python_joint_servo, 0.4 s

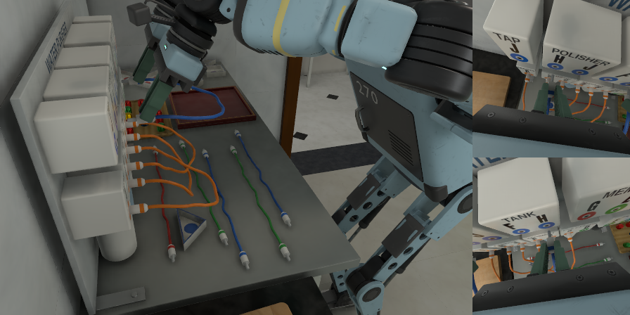R joints 139 7 -98 62 -95 77 -123, 681 -27 1139, 55 0 -84, -1 -100 0, 13. L joints 144 25 -104 77 -92 73 -127, 677 147 1141, 55 0 -83, 0 -100 1, 13. Torso joints 411. Base. Camera 684 698 1409, -23 -80 -56, -96 27 1
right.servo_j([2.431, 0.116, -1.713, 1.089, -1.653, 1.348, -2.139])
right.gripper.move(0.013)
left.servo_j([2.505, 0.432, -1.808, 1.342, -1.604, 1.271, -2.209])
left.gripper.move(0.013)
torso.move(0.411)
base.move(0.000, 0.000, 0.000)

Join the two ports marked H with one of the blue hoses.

right.servo_j([2.432, 0.116, -1.713, 1.089, -1.652, 1.349, -2.139])
right.gripper.move(0.000)
left.servo_j([2.498, 0.419, -1.805, 1.306, -1.595, 1.274, -2.233])
left.gripper.move(0.000)
